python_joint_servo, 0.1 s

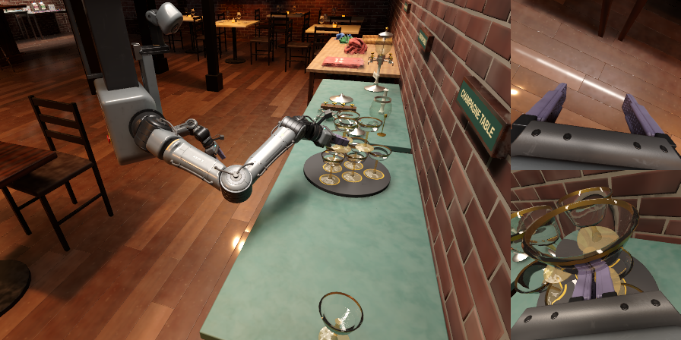R joints 54 59 -38 94 -38 -50 -88, 712 -458 910, 88 -28 -39, -30 -95 0, 9. L joints -1 25 0 104 -66 -50 -136, 468 255 530, 42 -25 -87, -54 -84 -2, 94. Torso joints 170. Base. Camera -103 -1234 1450, 40 75 -53, 88 -48 -1
right.servo_j([0.948, 1.023, -0.660, 1.644, -0.668, -0.874, -1.542])
right.gripper.move(0.009)
left.servo_j([-0.011, 0.443, -0.005, 1.815, -1.158, -0.868, -2.365])
left.gripper.move(0.094)
torso.move(0.170)
base.move(0.000, 0.000, 0.000)

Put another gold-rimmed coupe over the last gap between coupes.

right.servo_j([0.939, 1.025, -0.670, 1.641, -0.641, -0.870, -1.553])
right.gripper.move(0.000)
left.servo_j([-0.010, 0.443, -0.005, 1.814, -1.158, -0.868, -2.366])
